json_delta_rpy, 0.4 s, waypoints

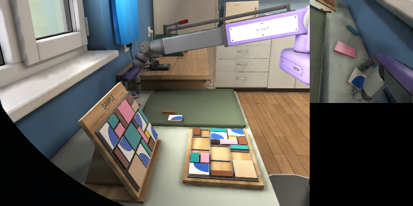R 828 -97 802, 0 0 -100, 75 67 0, 61, tips 15 10 122, 24 86 123, 6 86 123, -8 31 78, -18 32 70. Base. Camera 591 1180 1205, 9 -94 -33, -100 -8 -4

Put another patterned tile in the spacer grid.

{"arm": {"position": {"x": 1.0, "y": 0.0, "z": -7.0}, "rotation": {"roll": 0.3, "pitch": 0.0, "yaw": -0.3}, "grip": 0.62, "thumb": {"thumb_x": 0.0, "thumb_y": 2.5, "thumb_z": 0.0}, "index": {"index_x": 0.0, "index_y": -2.0, "index_z": 0.0}, "middle": {"middle_x": 0.0, "middle_y": -3.5, "middle_z": 0.0}, "ring": {"ring_x": -0.1, "ring_y": 0.0, "ring_z": -0.2}, "little": {"little_x": 0.5, "little_y": 0.1, "little_z": 0.2}}, "base": {"forward": 0.5, "left": -0.3, "turn_left": 0.0}}
